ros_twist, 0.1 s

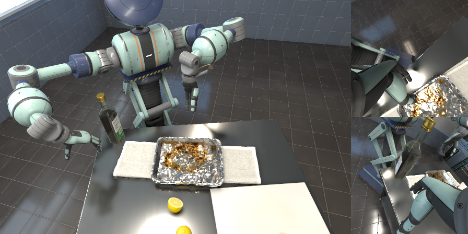R 446 -456 138, 2 -21 -98, -14 97 -21, 96, tips 15 -12 123, 21 106 124, 4 106 125, -12 107 121. L 508 28 179, 54 -36 -76, 61 -45 65, 38, tips 15 -21 124, 21 -73 125, 4 -73 125, -13 -73 121. Camera 1081 -341 842, -62 30 -72, 48 87 -5

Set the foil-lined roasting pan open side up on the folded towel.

finished: true
